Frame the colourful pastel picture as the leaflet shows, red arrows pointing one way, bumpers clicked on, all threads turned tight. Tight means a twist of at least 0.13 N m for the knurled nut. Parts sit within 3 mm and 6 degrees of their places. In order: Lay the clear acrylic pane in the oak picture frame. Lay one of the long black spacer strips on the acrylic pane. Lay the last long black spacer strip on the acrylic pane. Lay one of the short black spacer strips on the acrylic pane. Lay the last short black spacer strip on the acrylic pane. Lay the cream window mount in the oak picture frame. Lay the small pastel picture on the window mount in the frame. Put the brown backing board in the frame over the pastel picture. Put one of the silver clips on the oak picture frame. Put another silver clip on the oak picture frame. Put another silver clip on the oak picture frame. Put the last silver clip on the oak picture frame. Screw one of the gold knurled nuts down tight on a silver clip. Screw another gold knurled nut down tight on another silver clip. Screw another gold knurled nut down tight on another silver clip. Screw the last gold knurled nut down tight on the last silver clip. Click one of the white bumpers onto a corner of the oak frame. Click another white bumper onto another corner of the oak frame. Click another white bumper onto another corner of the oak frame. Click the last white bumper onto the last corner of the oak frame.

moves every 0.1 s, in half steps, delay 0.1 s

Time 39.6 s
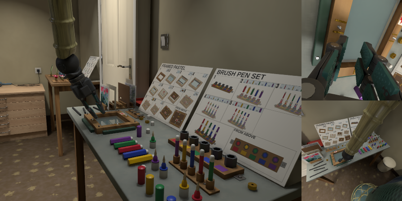C512 R442563491538590521580456542031e429408418

R430492596488498524500e575550525
R426494599488496524500e577562537
R432494596488496524500e568570544
R430494598488498524500e557574552
R428494598488498524500e542576562
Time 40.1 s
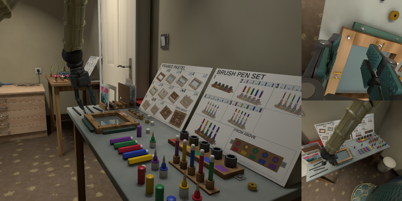C512 R424561518517598509586481548046e447425429

R432494594487496522500e528574562
R440494582489496520500e517568558
R457496559494498515500e511552543
R473498537498500511500
R488500516
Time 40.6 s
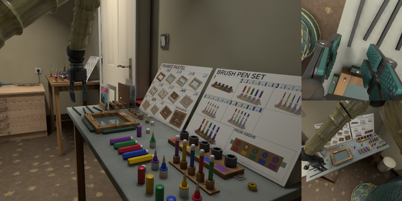C512 R410560537500600500586499551046e451440442

R497500505
R498500500500500500500
hold
R500502500500500500471
R499510504
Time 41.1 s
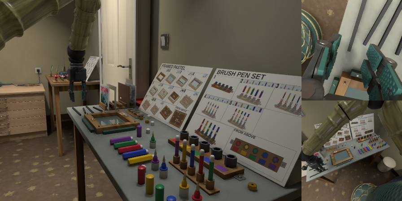C512 R409560538500600500586500550046e451441443

R495522509
R488540516
R487554522
R491558518e493536533
R494554511e498532527
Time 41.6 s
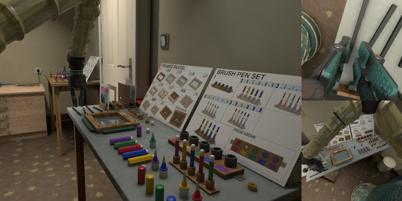C512 R407571542500600500586500550017e449448451

R499540504
R498528500
R498514500
hold
hold
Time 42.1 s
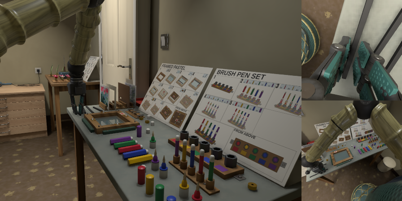C512 R407578543500600500586500551017e448451454

R500498498500500500483
hold
R500500500
hold
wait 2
R498484500
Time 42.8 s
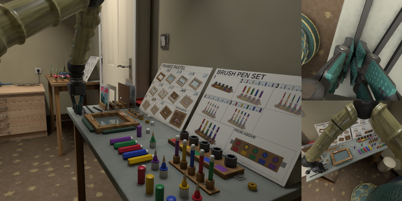C512 R407578543500600500586500551007e448451454

R502462498
R513438490e513470468
R531426479e525464452
R562450458e543470439
R590482441500502500500e558480432
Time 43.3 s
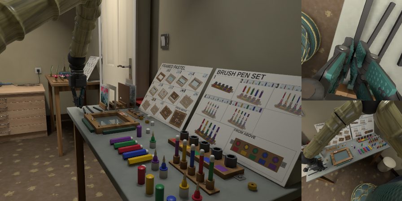C512 R411564539500600501586499551007e453443443

R603500433e565488427
R605502431498502500500e563492423
R603500431498504500500e557492422
R603498431e554494421
R603498431500502498500e552496421
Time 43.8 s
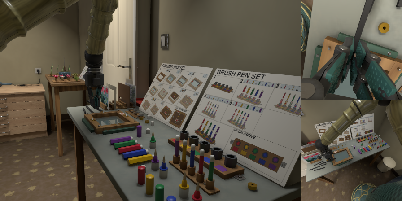C512 R439564520499600501588500548007e470441421

R603498431500502498500e550500419
R599500434e544504422
R588500442498502500500e537506429
R566498457e524504450
R540498473500502498500e513502470
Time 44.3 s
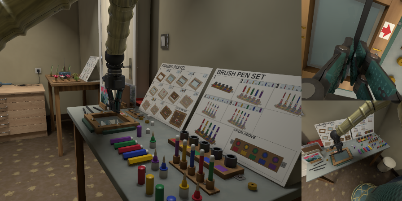C512 R466564502499600501588500547007e482442400

R519500489
hold
hold
R498498500
hold
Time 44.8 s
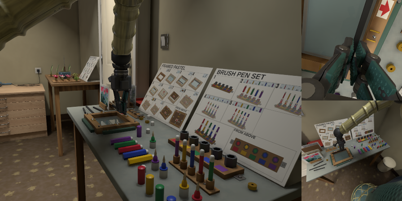C512 R469564500500600501589499546007e483442399

R498500500
R498500502
R496500503
hold
hold
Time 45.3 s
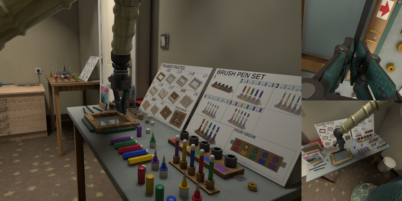C512 R469564500500600501589499546007e482442399

hold
R502514498502500502500
R501530496505500503500
R503538495505500503500
R503536495505500503500
